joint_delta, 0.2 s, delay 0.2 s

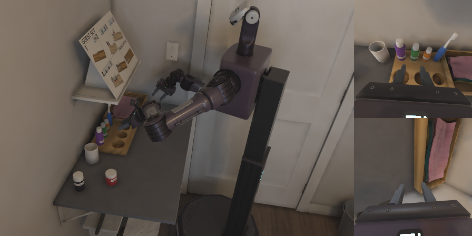R joints 2 1 -15 107 17 -75 67, 557 -148 118, 55 4 -83, 78 34 53, 45. L joints 57 55 -89 110 -19 -68 -64, 564 226 131, 75 23 -62, 30 -95 0, 37. Torso joints 837. Base. Camera -232 1370 1160, 32 -75 -57, -90 -44 7

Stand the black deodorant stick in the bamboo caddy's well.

R500500499500500500500500 L558662377573662631365524 B500500500
